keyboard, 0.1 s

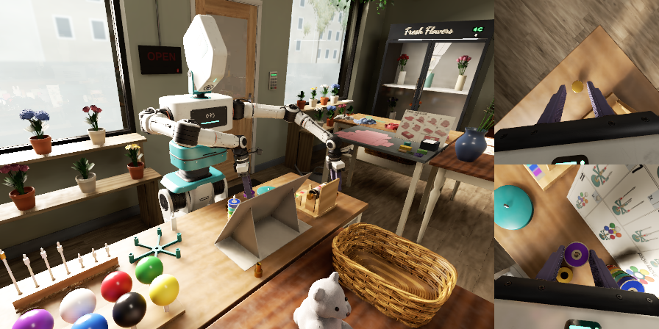R 32 615 1132, 23 97 -1, -7 1 -100, 55. L 519 663 1323, 22 97 3, 14 0 -99, 48. Base. Camera 733, 1 38 92, 100 -3 0

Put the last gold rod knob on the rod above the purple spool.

R> a6 r16 s13 e2 x8
